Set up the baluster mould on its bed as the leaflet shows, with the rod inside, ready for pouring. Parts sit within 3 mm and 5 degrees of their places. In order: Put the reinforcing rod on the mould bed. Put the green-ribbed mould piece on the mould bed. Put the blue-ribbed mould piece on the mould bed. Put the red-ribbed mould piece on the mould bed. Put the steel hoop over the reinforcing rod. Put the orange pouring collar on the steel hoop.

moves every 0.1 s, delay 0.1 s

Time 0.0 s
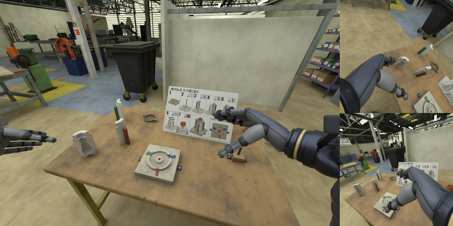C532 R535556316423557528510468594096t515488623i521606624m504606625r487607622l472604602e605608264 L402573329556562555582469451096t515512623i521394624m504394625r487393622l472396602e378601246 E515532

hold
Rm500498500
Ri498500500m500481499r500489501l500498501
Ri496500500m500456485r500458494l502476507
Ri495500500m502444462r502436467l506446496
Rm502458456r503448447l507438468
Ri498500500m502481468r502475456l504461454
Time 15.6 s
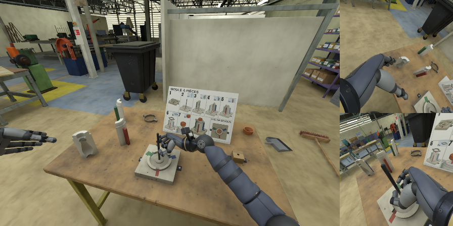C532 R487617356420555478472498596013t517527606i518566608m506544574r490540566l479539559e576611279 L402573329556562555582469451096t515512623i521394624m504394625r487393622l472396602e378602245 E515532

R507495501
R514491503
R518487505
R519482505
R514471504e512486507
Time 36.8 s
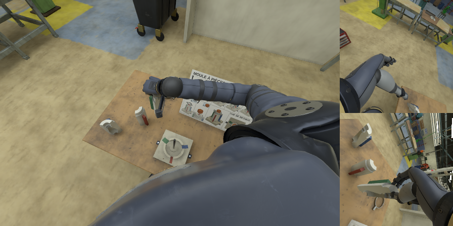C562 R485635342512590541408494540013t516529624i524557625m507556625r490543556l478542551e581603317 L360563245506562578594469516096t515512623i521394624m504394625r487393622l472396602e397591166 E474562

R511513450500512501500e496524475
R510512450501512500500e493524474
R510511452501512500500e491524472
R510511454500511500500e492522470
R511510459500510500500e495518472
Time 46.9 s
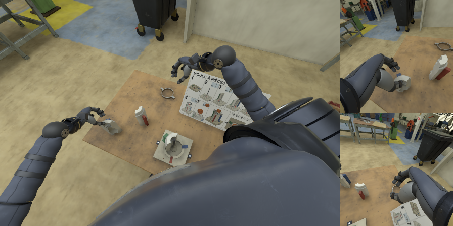C562 R510613355459590488456492589025t515527625i524567626m506566625r490540566l478539560e595611293 L415656323540591515535500406033t515477624i524429625m507429625r490460566l478461559e393609213 E474562

L500516500
L500513500
L500508499
hold
L500500500
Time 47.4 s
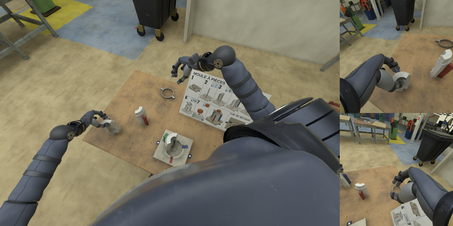C562 R510613355459590488456492589025t515527625i524567626m506566625r490540566l478539560e595611293 L415661323540591515535500406033t515477624i524429625m507429625r490460566l478461559e395610213 E474562

Lt500495500i500504500m500504500
Lt500494500i500505500
Li500505500m500505500
Lt500495500i500505500m500505500
Lt500496500i500505500m500505500
Lt500501500i500505500m500505500
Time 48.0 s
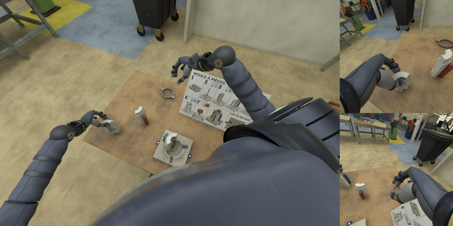C562 R510613355459590488456492589025t515527625i524567626m506566625r490540566l478539560e595611293 L415661323540591515535500406021t515471625i524436625m507435625r490460566l478461559e395610213 E474562

Li500505500m500505500
Li500505500m500505500
Li500505500m500505500
Lt500495499i500502499m500501499
Lt501485497i499504498m499504498r500499498l501500498
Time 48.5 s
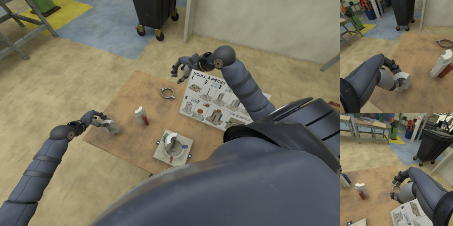C562 R510613355459590488456492589025t515527625i524567626m506566625r490540566l478539560e595611293 L415661323540591515535500406017t515474625i524442626m507442626r490460566l478461559e395610213 E474562

Lt502477493i498508497m499507496r500500497
Lt502477492i498511496m499510495l501500497
Lt503477492i498512496m500512495r500500497
Lr500500497l500500498
Lr500500497l500500498
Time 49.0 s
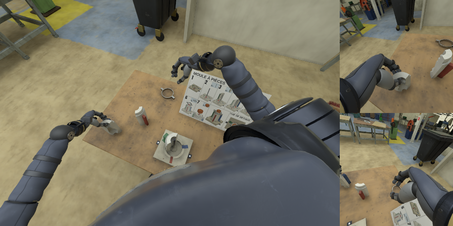C562 R510613355459590488456492589025t515527625i524567626m506566625r490540566l478539560e595611293 L415661323540591515535500406013t515470624i524442625m507441625r490460562l479460556e395610213 E474562

Lr500500497l500500498
L500499500
L500495500500501500500r500499497l500499498
L501489500
L505479500501503500500
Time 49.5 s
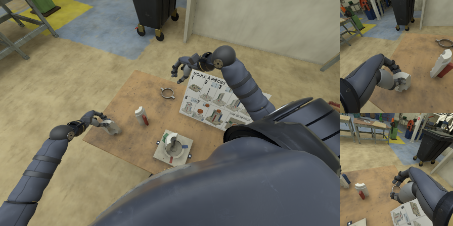C562 R510613355459590488456492589025t515527625i524567626m506566625r490540566l478539560e595611293 L415660323540591514534500406013t515470624i524442625m507441625r490460558l479460553e394610213 E474562

L510472498501506500500r499499499l500499498
L518465496500510500500
L524461494500513500500
L530460492500514500500m498512494r500498499
L533461490500514500500
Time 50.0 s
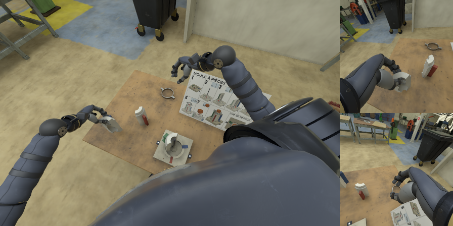C562 R510613355459590488456492589025t515527625i524567626m506566625r490540566l478539560e595611293 L424643321541591508518501402013t515470624i524442625m507441625r490459557l478459551e389604215 E474562

L534460488500514500500
L535460487500513499500
L535460487501513499500
L534460487501513499500
L533460486500513500500
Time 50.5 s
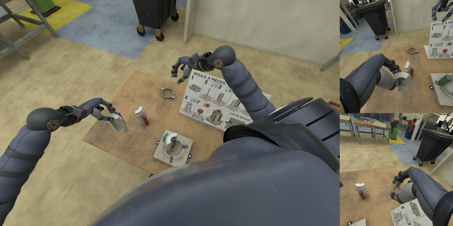C562 R510613355459590488456492589025t515527625i524567626m506566625r490540566l478539560e595611293 L443622313542591499493502400013t515470624i524442625m506441625r490457556l478459551e386601221 E474562

L534461486500513500500
L534461486500513499500
L534461485500513499500
L535462485500514500500
L536463485500514500500
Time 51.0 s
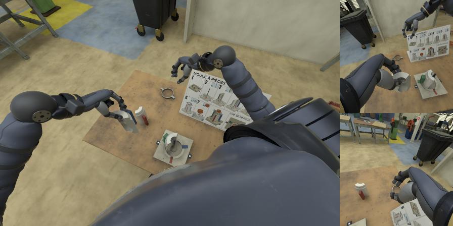C562 R510613355459590488456492589025t515527625i524567626m506566625r490540566l478539560e595611293 L462601305540591489469502405013t515470624i524442625m506441625r490457556l478459551e387597237 E474562

L537464485500514499500
L539466485500515499500
L542470486500516499500
L544474487500516499500
L545482488501517499500
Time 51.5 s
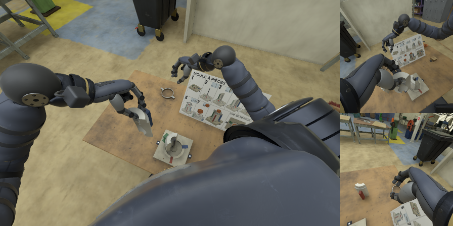C562 R510613355459590488456492589025t515527625i524567626m506566625r490540566l478539560e595611293 L483584296536591478443503418013t515470624i524442625m506441625r490457556l478459551e397590261 E474562

L546491489501518499500
L546503492500518499500e525490528
L544514495500518499500e523493522
L540525498501517499500
L537533500501515499500
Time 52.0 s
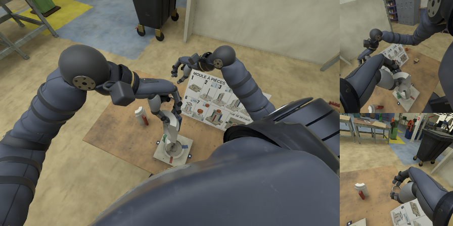C562 R510613355459590488456492589025t515527625i524567626m506566625r490540566l478539560e595611293 L508585291527591467418504442013t515470624i524442625m506441625r490457556l478459551e412588275 E474562

L532540503500513499500
L527544505500512499500
L522547506501511499500
L518549506501511499500
L514550506500510499500
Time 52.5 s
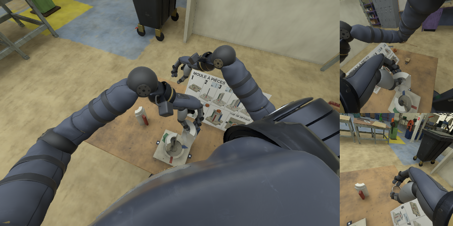C562 R510613355459590488456492589025t515527625i524567626m506566625r490540566l478539560e595611293 L523609293519591462407505464013t515470624i524442625m506441625r490457556l478459551e424598274 E474562

L511550506500509499500
L506549506501508499500e505502499
L500546505501508500500e498492506
L493540505501507500500e498496503
L489533503500506500500e500504496
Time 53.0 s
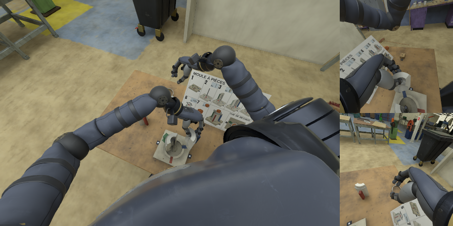C562 R510613355459590488456492589025t515527625i524567626m506566625r490540566l478539560e595611293 L526636296513590459402505481013t515470624i524442625m506441625r490457556l478459551e428600274 E474562

L487525501500505500500e498506493
L487517499501503500500e495505494
L490509499500502500500t502478492i497512495e495503496
L493504499e497501498
Le498500499
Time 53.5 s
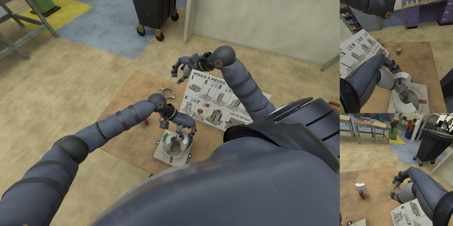C562 R510613355459590488456492589025t515527625i524567626m506566625r490540566l478539560e595611293 L520647297510590458401505488013t515470624i523442625m506441625r490457556l478459551e426602271 E474562

hold
hold
hold
hold
L498500500
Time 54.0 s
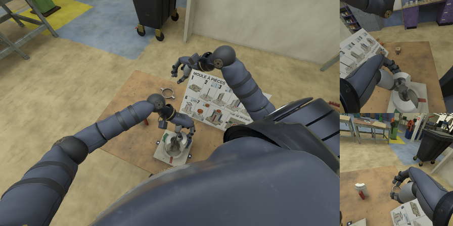C562 R510613355459590488456492589025t515527625i524567626m506566625r490540566l478539560e595611293 L520647297510590458401505488013t514470624i523442625m505441625r490457556l478459551e426603271 E474562

L495502500499499500500
L493504499498498500500
L493504498498498500500
L494503499
L496501499499499501500
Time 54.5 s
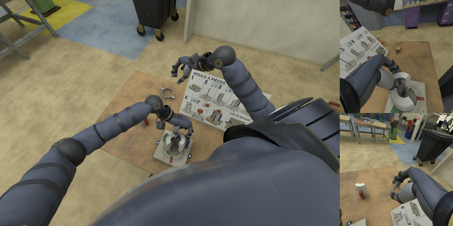C562 R510613355459590488456492589025t515527625i524567626m506566625r490540566l478539560e595611293 L517649296511589456401505485013t514470624i523442625m505441625r490457556l478459551e424604269 E474562

hold
L499499500
hold
hold
hold
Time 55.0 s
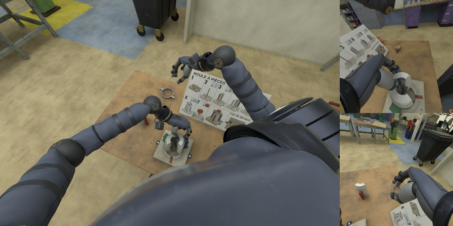C562 R510613355459590488456492589025t515527625i524567626m506566625r490540566l478539560e595611293 L516650296510589456401504485013t514470624i523442625m505441625r490457556l478459551e424603269 E474562

L500499500
hold
L500500499500499500500
L499501499
L499501499
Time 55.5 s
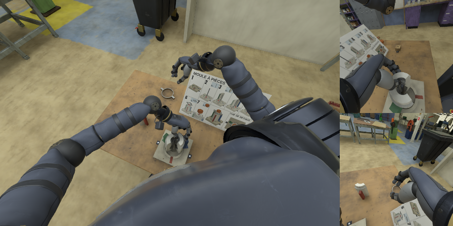C562 R510613355459590488456492589025t515527625i524567626m506566625r490540566l478539560e595611293 L516650296511589456401504484013t514470624i523442625m505441625r490457556l478459551e423604269 E474562

L499502499
L500503500
L501503500
L501503500
L500503500
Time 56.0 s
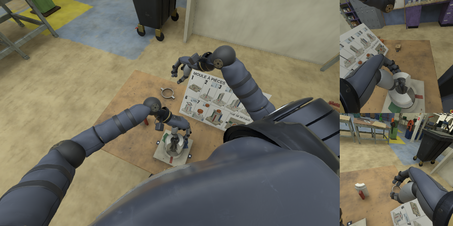C562 R510613355459590488456492589025t515527625i524567626m506566625r490540566l478539560e595611293 L516652296511589456401504484013t514470624i523442625m505441625r490457556l478459551e424605268 E474562

L500503500
L500504500
L499503500
L500499500
hold
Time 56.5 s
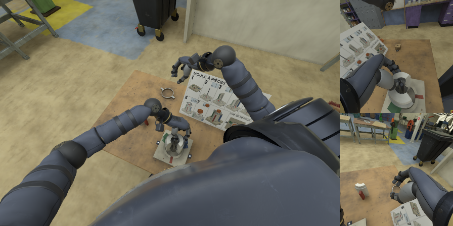C562 R510613355459590488456492589025t515527625i524567626m506566625r490540566l478539560e595611293 L516654296511589456401504484013t515470624i523443625m505442625r490457556l478459551e425605268 E474562

hold
hold
hold
hold
Lt501480493i499510496m500510495
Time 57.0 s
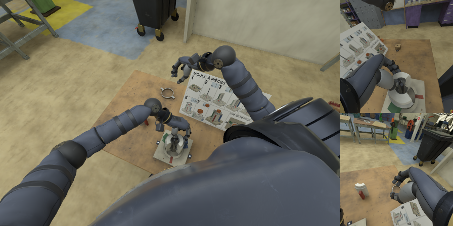C562 R510613355459590488456492589025t515527625i524567626m506566625r490540566l478539560e595611293 L516653296511589456401504484013t515470624i523443625m505442625r490457556l478459551e425605268 E474562

L501500500t500491498i500505499m500505498
Lt500501500i500499500m500499500
Lt500502500i499498500m500498500
Lt500502500i499497500m500497500
Lt500503500i500496500m500496500
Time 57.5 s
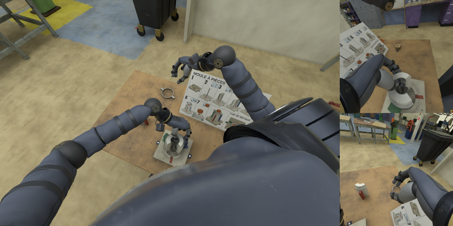C562 R510613355459590488456492589025t515527625i524567626m506566625r490540566l478539560e595611293 L517653296511589456401504484017t515473624i523441625m506440625r490457556l478459551e425605268 E474562

Lt500503500i500496500m500496500
hold
Lt500501499
hold
L500499499
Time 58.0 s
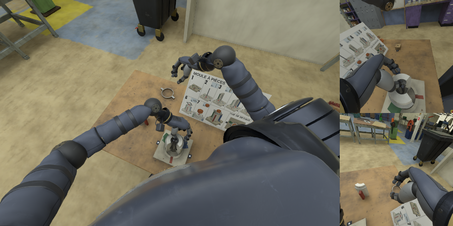C562 R510613355459590488456492589025t515527625i524567626m506566625r490540566l478539560e595611293 L517653296511589456401504484026t514477624i523437625m506436625r490457556l478459551e425605268 E474562

L500492500t501499500
L500484500
L500478500
L499476500501500500500t500503500i500493500m500493500r500501502l500501501
L493476504503503499500t500502500i501492500r500503503l501503503
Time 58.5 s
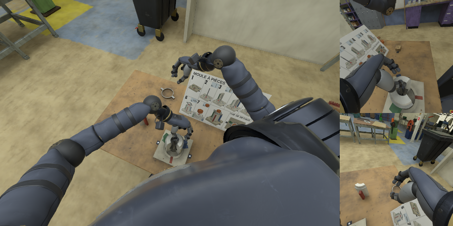C562 R510613355459590488456492589025t515527625i524567626m506566625r490540566l478539560e595611293 L517646296511589456401504484025t515476624i523437625m506436625r490457556l478459551e423602270 E474562

L486478510506506498500r500501505l501502505
L478488517509509498500r500501503
L472499520512511498500t500499500r500500502l500500502
L470505522513512497500m501500500r500500502l500499503
L469506522513513497500r500500502l500500504
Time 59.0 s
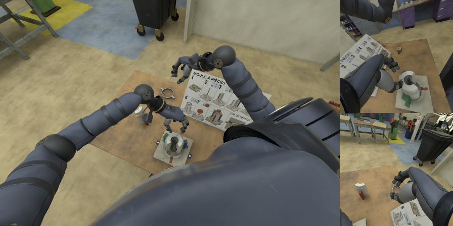C562 R510613355459590488456492589025t515527625i524567626m506566625r490540566l478539560e595611293 L506640304509595470400509500034t515478624i524429625m506429625r490459561l478461556e417598271 E474562

L469506522513512497500r500500502
L469507522513512497500r500500502
L469506522514512497500r500500502e490493499
L469506521514512497500r500500502e489493499
L468506521514512496500
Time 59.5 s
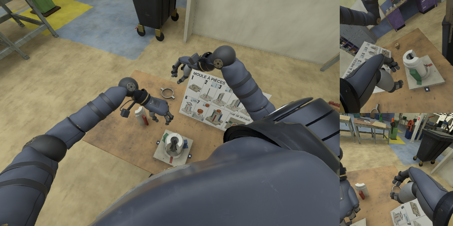C562 R510613355459590488456492589025t515527625i524567626m506566625r490540566l478539560e595611293 L489643318510599493404512525034t515478624i524429625m507429625r490459564l478461560e411595270 E474562

L469506520514512496500r500501501
L469504520514512497500
L469504519514512497500
L469504519514511497500
L469505518514510497500
